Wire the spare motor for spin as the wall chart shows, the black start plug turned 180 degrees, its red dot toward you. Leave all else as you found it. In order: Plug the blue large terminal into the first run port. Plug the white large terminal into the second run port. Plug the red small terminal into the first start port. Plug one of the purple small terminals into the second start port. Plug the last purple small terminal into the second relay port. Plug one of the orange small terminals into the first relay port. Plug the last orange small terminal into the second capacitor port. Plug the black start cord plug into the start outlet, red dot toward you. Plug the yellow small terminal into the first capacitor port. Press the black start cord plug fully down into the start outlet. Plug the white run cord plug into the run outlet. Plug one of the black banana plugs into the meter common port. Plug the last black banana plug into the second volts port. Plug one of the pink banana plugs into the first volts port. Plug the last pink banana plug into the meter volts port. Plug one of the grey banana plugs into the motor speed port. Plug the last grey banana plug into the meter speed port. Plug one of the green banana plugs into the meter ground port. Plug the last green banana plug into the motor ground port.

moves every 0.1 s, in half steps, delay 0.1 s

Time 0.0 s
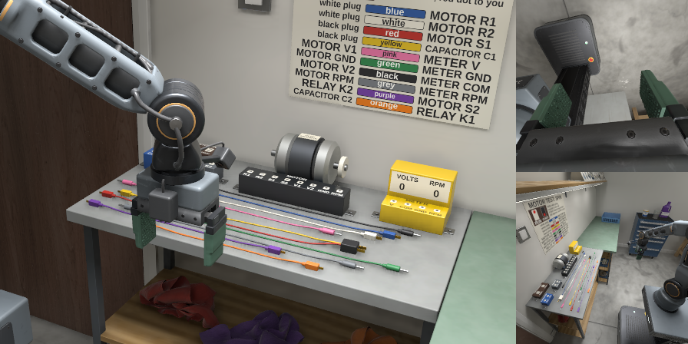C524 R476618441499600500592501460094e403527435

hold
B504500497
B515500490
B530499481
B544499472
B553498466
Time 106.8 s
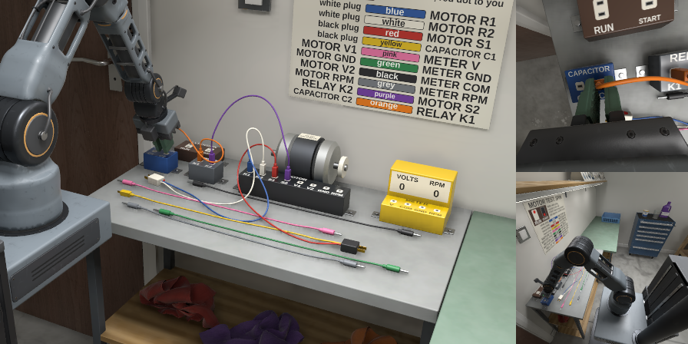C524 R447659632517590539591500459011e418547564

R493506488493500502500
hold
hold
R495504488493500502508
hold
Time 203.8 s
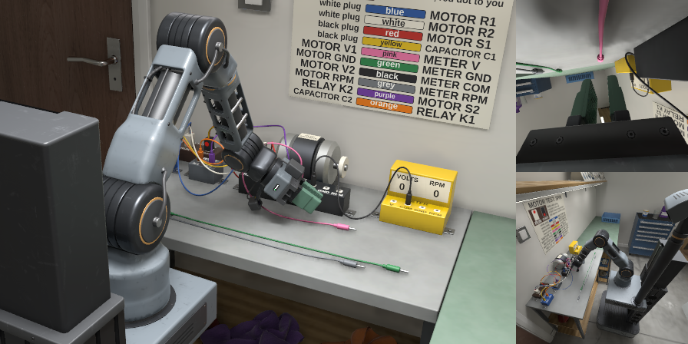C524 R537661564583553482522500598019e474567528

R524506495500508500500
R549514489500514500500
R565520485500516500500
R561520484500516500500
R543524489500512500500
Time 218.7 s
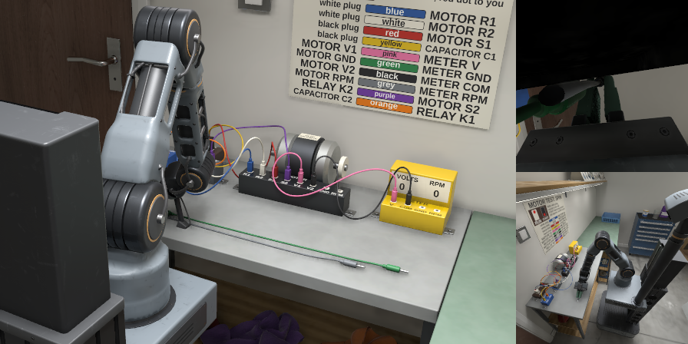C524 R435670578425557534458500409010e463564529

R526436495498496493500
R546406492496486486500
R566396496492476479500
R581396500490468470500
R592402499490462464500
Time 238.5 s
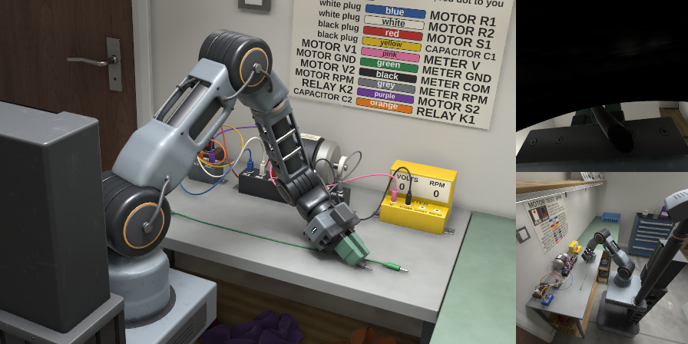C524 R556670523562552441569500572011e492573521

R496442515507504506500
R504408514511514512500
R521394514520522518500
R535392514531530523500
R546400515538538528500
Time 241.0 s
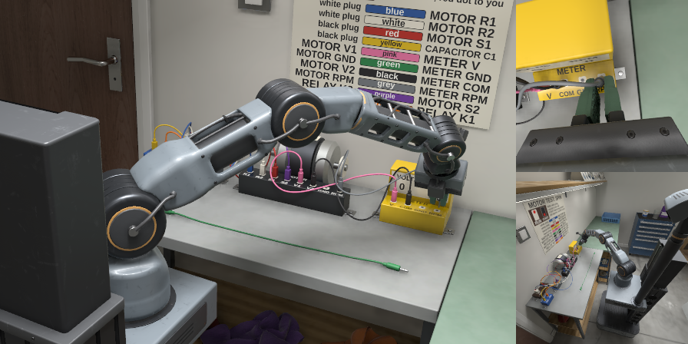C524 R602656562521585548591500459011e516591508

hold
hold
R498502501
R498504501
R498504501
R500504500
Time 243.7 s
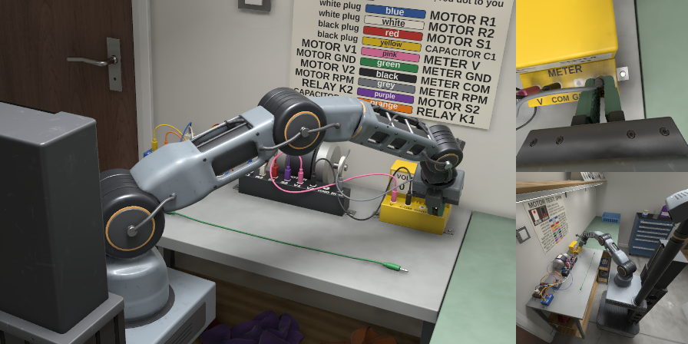C524 R602661563521587545591499459011e517594509

R500514500
R500506500
R500500500
R500498500
hold
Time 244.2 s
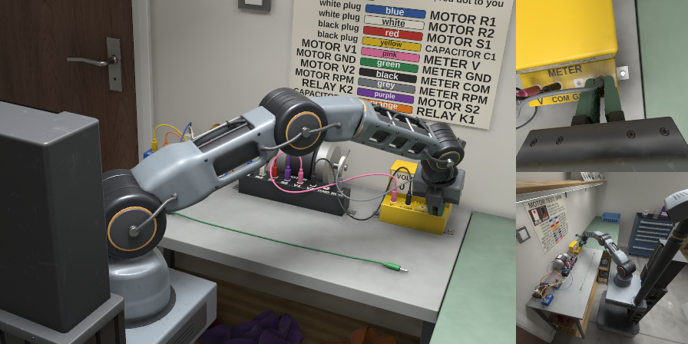C524 R602661563519588543591500459011e517594509

hold
hold
hold
R500496500
hold
hold
R500496500500500500510
R500496500500500500508
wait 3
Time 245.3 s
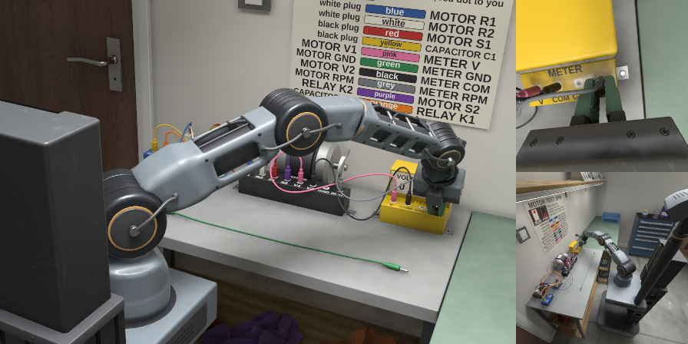C524 R602660563519589542591500459017e517594509

hold
R496488491
R488460476
R482430461495500503500
R476406452485500508500
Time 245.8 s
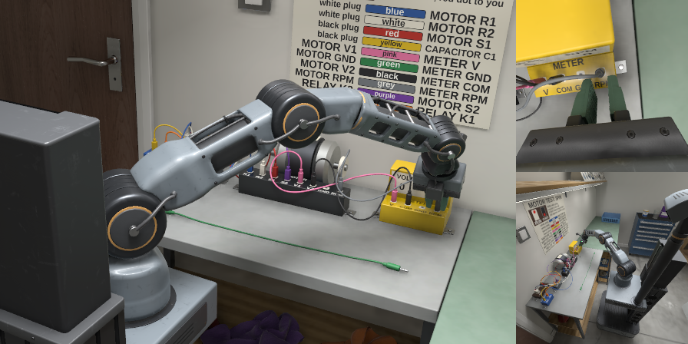C524 R600654559519589542591500459019e515590508

R471412448471490513500
R462436445458474515500
R456470452450460515500
R451496459449450512500
R450510465448444508500
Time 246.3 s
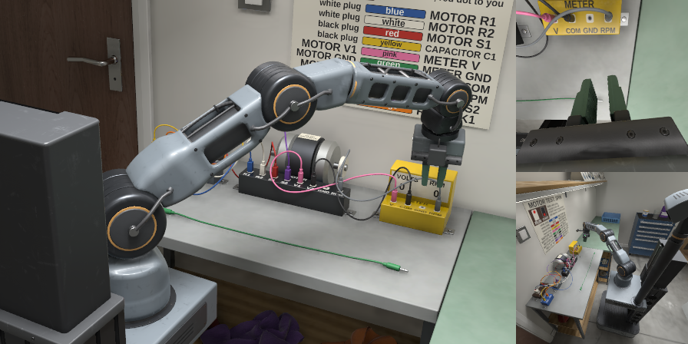C524 R591638546504599513598499479019e511582506

R449508467449440502500
R449502469449440496500
R448496470448442491500
R450494473450442486500
R449494475454440480500
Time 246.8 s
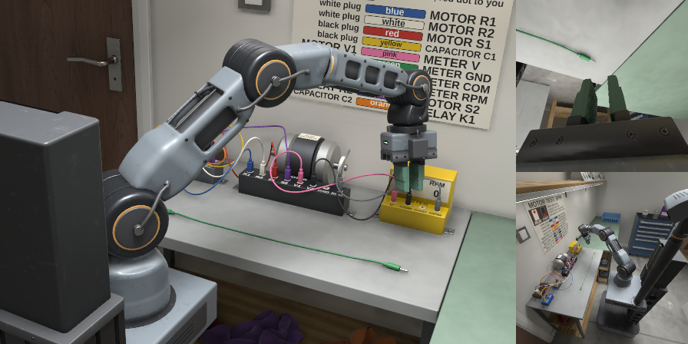C524 R577639537511595470595499532019e502574510

R446502476457440477500
R445514476460442472500
R445532476463446469500
R444548478468448468500
R454562478473452469500
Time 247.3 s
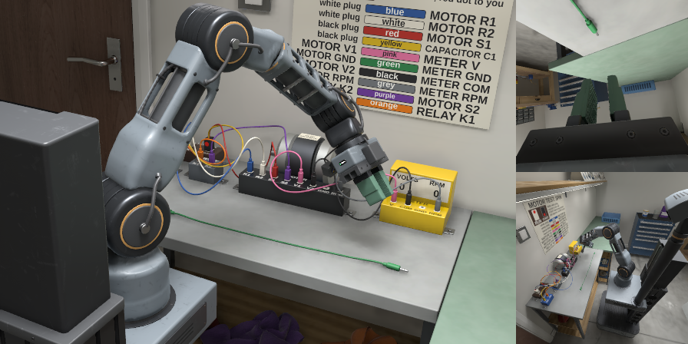C524 R563643531554571455565499576019e484560508

R469572477481458472500
R487572480489470480500
R507564483495484490500
R516542488497494495500
hold
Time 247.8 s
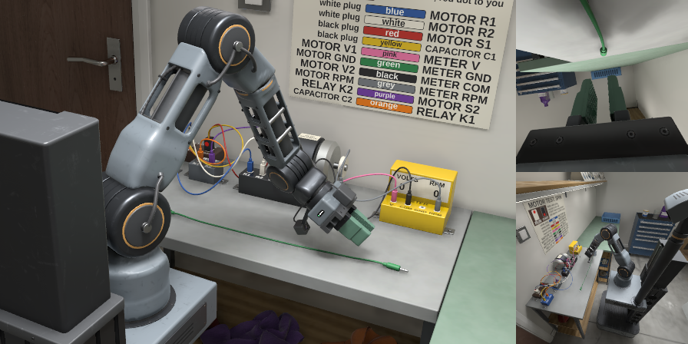C524 R559660526577554465541500591019e485561512

R502502499
hold
hold
hold
R531510492500508500500
R561522484500516500500
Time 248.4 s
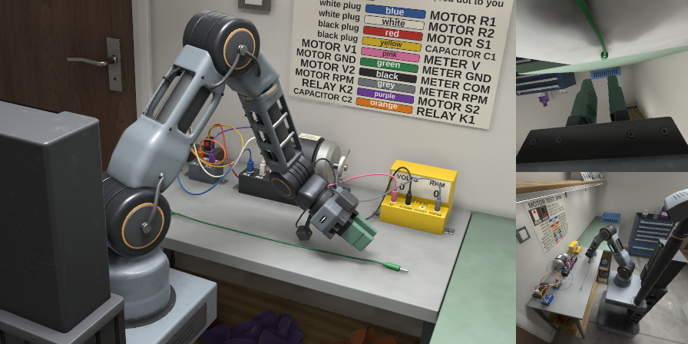C524 R560661525577553466541500591019e487563513

R563534483500516500500
R544534486500510500500
R521530492
R507526498500502500500
hold
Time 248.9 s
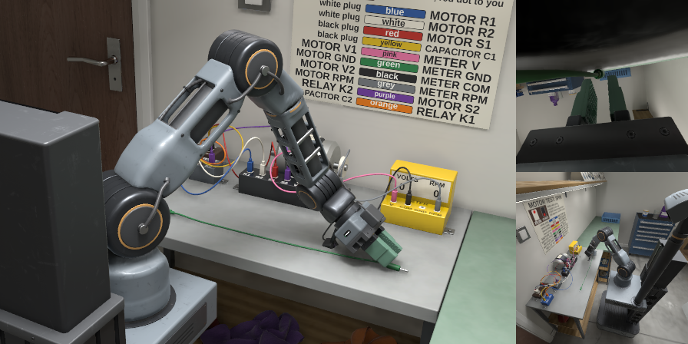C524 R572669522573553458550500587019e497572515

R499504502
hold
R500502500500500500481
hold
hold
hold
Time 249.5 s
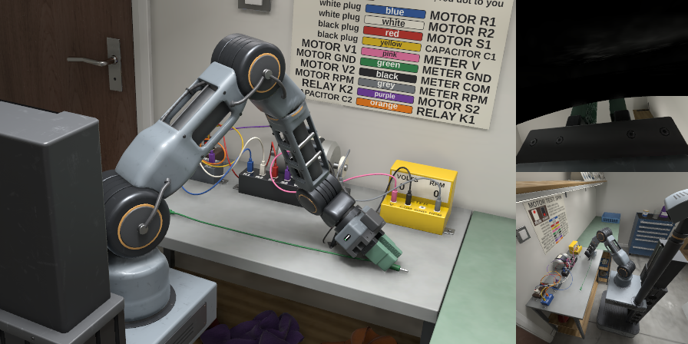C524 R572670522573553457550500586017e498573516

hold
hold
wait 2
R494470505501502502500
R491434510505504506500
R496404513509514513500
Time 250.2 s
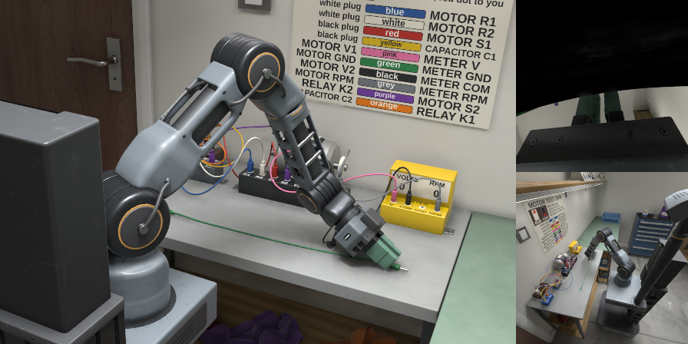C524 R571666523572554457551500586010e494569514

R506396516515526521500
R515398519523536529500
R520406518530542534500
R523428521539548536500
R522450525546552536500
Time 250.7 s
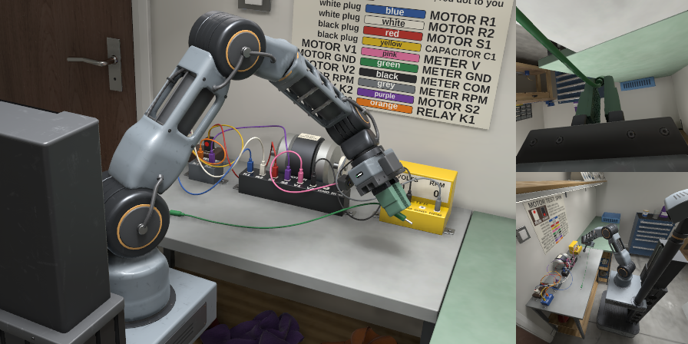C524 R574640527543577453574499567010e491563508

R521476527549552533500
R519494526552552528500
R519504526555554520500
R519508528556556514500
R518510532559554511500
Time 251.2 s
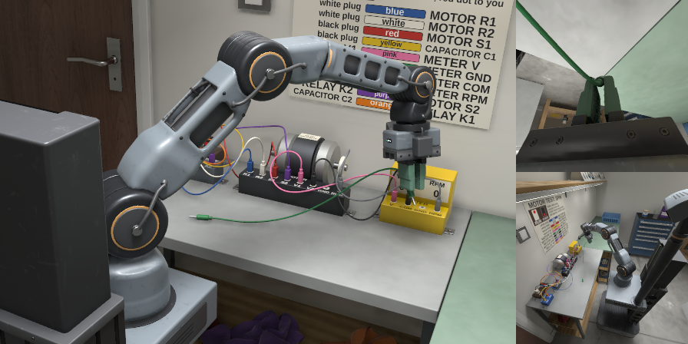C524 R579636533506598481596500528010e501571506

R517512534559554505500
R517514534559554496500
R518518539559554492500
R522530548553550488500
R529546558544544486500
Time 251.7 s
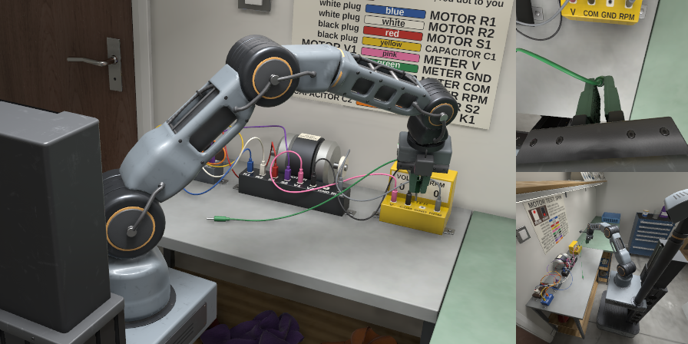C524 R584639543507594533598500478010e503570499

R533558572524526490500
R537560581507510496500
R530542575
R521522556
R511514532
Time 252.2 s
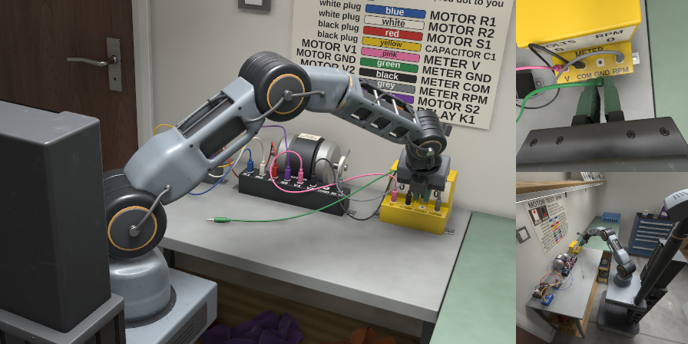C524 R593652562521585548591500459010e510581507

R507518519
R504512507
hold
hold
hold
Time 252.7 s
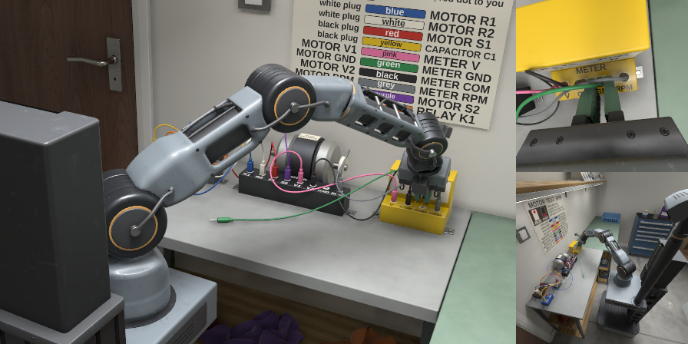C524 R595655566522585548591500459010e511584509

hold
R498502499
hold
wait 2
R500504500
R499506502
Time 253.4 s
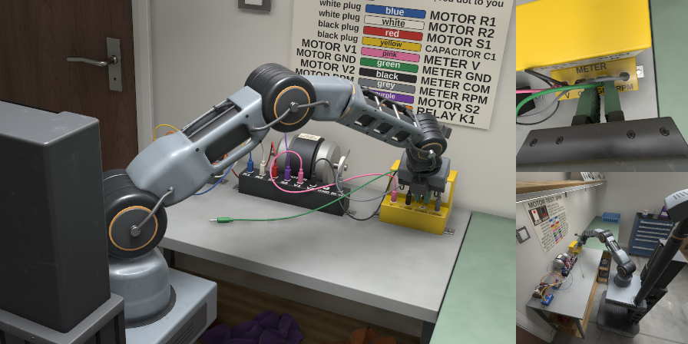C524 R594655566522585548591500459010e511584509

R499508502
R500506500
R500508500
R500510500
hold
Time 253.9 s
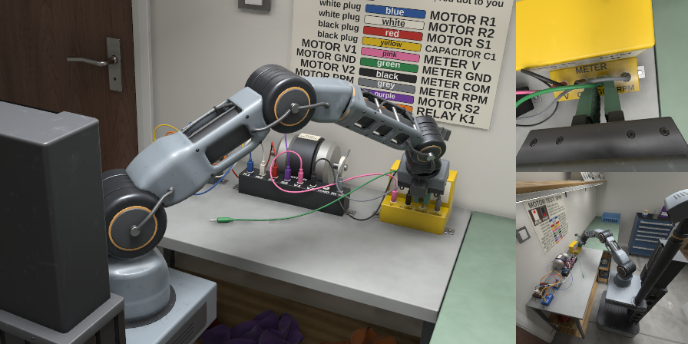C524 R594656566522585548591500459010e511584509

hold
hold
R500508500
R500516500
R500524500
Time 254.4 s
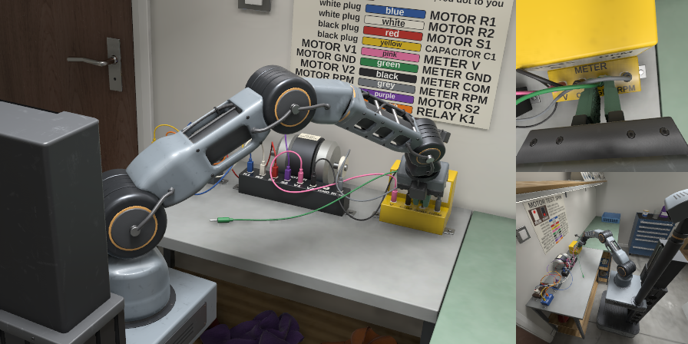C524 R594658566522585548591500459010e512585509

R502524501
R500528500
R500534500499500502500
R500536500
R500538500
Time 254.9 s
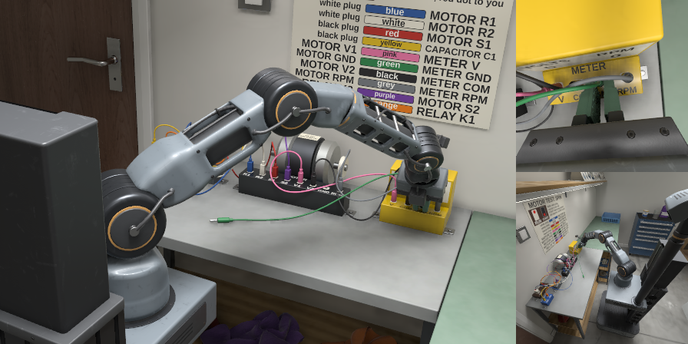C524 R594660566523584550591500459010e512586509

R500540500
R499538502
R499526502
R499514502
R499506502
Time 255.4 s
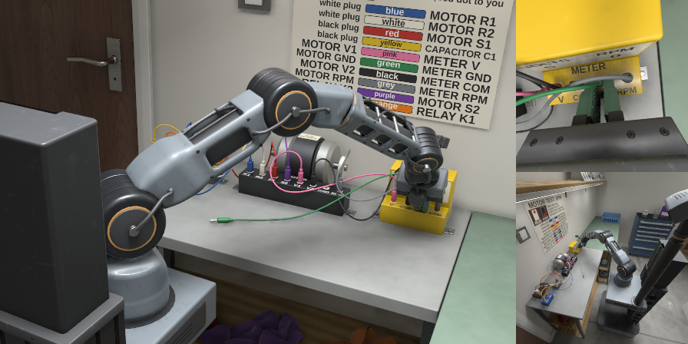C524 R594660566523583550591500459010e512586509

R500498500
hold
hold
R498498499500500500510
R498498499500500500509
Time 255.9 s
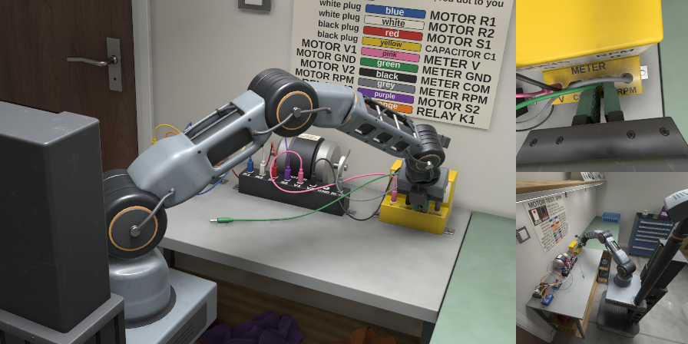C524 R594660566522585549591500459010e512586509

hold
hold
hold
hold
R499496498
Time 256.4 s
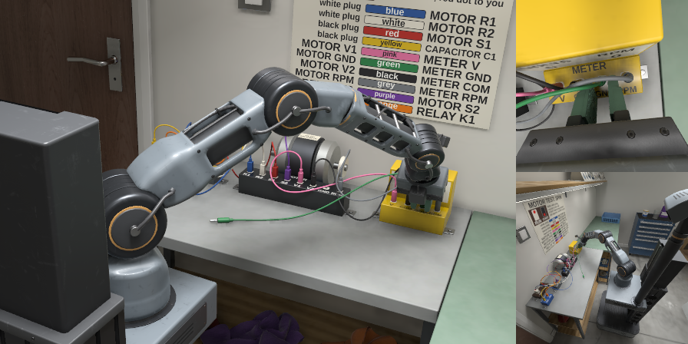C524 R594660566522585549591500459019e512585509

R492472483
R485444465498500501500
R478414452488500505500
R471402450478502510503
R443422465463514519500
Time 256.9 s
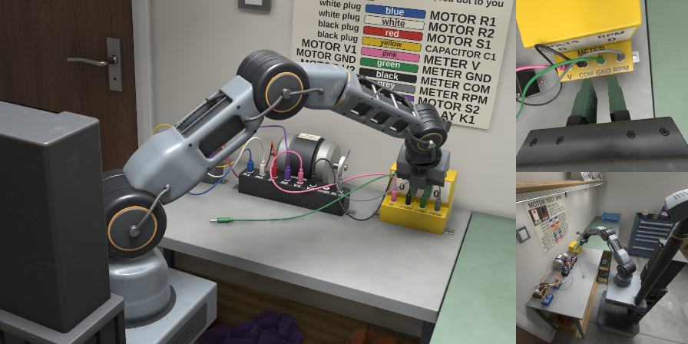C524 R591646558520588544591500458019e508577505

R414456481453528526500
R390490499449542533500
R377508506452550538500
R373510513455552541500
R371502515458552544500
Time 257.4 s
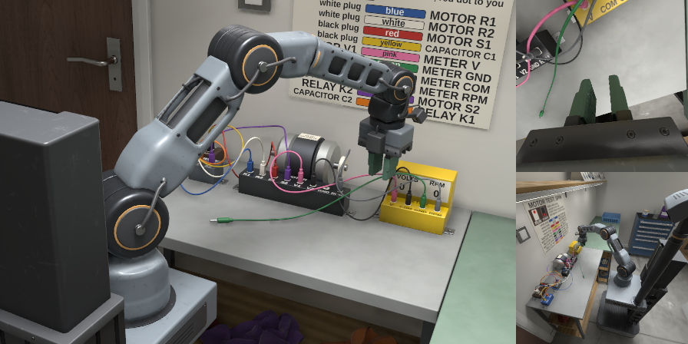C524 R565639555500600502572501431022e497568509

R373498515463552550500
R374498518468552553500
R376502518473552557500
R377512516477552558500
R381534516483550560500
